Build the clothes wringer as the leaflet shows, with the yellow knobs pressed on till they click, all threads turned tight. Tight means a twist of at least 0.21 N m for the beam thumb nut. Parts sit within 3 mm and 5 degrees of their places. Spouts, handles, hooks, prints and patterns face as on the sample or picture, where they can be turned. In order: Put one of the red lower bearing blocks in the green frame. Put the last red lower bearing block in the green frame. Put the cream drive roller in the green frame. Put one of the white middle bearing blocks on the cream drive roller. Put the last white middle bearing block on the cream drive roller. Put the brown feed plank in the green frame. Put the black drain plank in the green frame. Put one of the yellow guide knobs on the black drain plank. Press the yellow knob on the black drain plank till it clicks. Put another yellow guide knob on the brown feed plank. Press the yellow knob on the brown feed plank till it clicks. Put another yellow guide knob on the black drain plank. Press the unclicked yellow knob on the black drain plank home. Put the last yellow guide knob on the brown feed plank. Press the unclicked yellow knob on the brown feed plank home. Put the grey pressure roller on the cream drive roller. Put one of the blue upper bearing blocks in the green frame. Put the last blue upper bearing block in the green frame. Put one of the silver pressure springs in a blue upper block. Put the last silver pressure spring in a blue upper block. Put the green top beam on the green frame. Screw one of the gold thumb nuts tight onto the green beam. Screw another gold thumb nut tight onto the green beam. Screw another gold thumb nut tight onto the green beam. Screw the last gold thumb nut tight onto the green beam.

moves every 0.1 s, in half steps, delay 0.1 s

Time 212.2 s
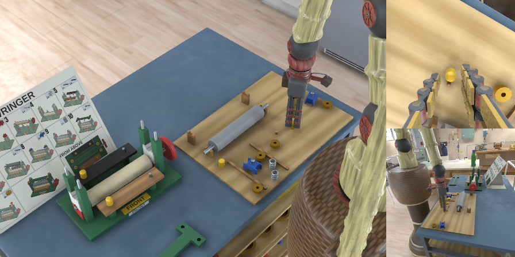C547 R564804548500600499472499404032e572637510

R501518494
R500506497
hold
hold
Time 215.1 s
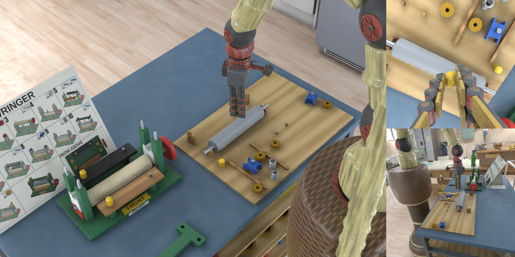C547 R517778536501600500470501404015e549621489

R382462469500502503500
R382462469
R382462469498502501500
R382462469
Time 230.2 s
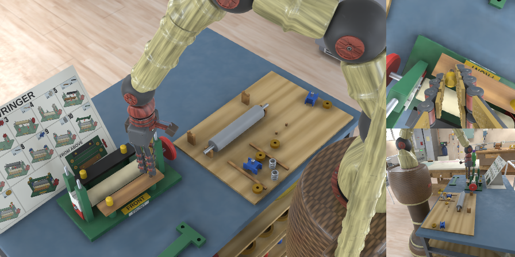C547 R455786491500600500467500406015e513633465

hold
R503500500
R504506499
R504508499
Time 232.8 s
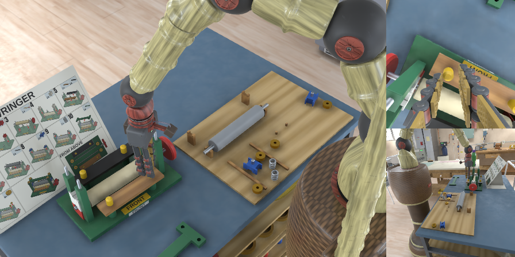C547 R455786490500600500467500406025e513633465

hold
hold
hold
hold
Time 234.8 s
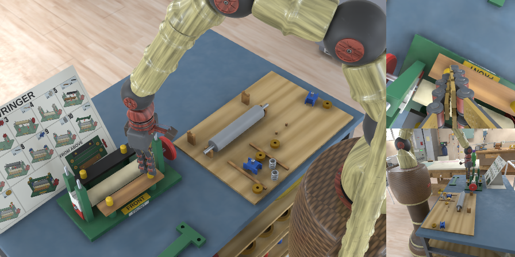C547 R455788490500600500467500406000e511635466

R504494499499500498540
R504476499498500501540
R506454498500500503540
R510424497500500503540
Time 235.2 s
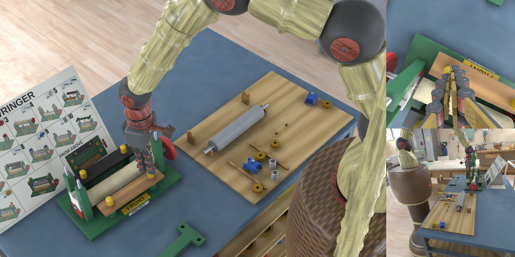C547 R454786490501600500467500406003e512633465

R507402497500500503540
R504392499500500500540
R507396505499498498536
R527418524499490498500
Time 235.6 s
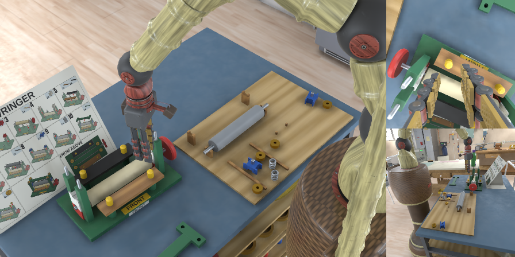C547 R455766490499600500467500406036e520621462

R551446544500482500500
R571488559500474500500
R580522564502468499500
R583540564500464497500
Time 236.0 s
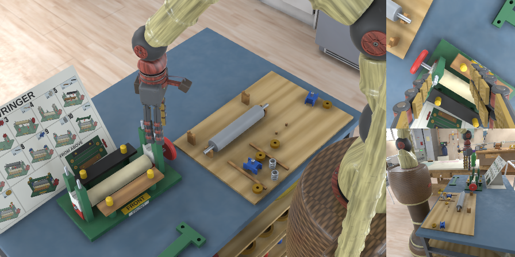C547 R469760501499600500484500401059e531614465

R577540564502460499500
R579540562502458499500
R581540563502456499500
R583538564500456500500
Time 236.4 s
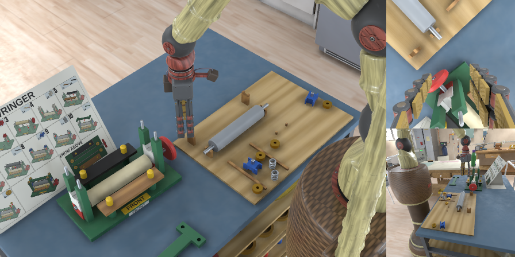C547 R483768513500600500511500401059e534616472

R583540564500456500500
R581540563503456500500
R580540564503456500500
R580540564502460499500
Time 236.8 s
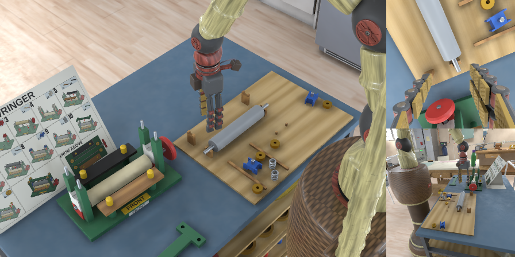C547 R502778529499600499546500411059e541621485

R579540562502464499500
R576538559503468500500
R571534556503474500500
R555526543502482499500
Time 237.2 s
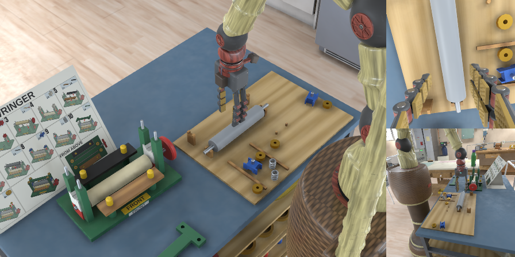C547 R516785540499600499564500423059e546626494

R537518530502488499500
R517508512
hold
R499496498
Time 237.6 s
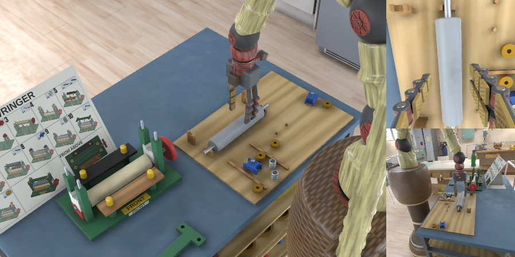C547 R522789546499600500570500428059e549630499

hold
R502500499
R502510499
R502524499
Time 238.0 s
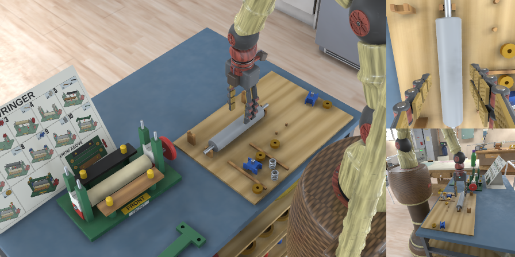C547 R522790546500600500569500428059e549630499

R502536499
R503542500
R504538499
R503532497
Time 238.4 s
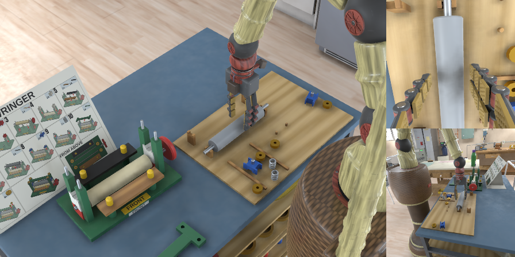C547 R522798546500600500569500428059e547635503

R502522499
R502516499
hold
hold
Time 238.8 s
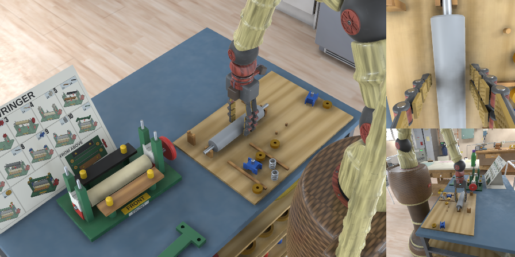C547 R523803546500600500569500428059e546640505

hold
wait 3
R500498497
R499498496
hold
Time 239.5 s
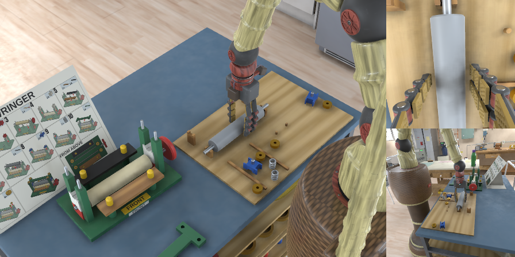C547 R522803546500600500569500428059e546640505

hold
hold
R502496499500500500475
hold
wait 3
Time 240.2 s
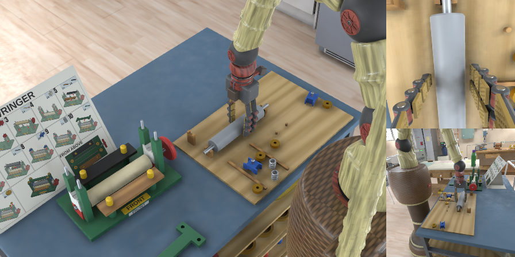C547 R522803546500600500569500428058e546640505

hold
hold
R500498497
hold
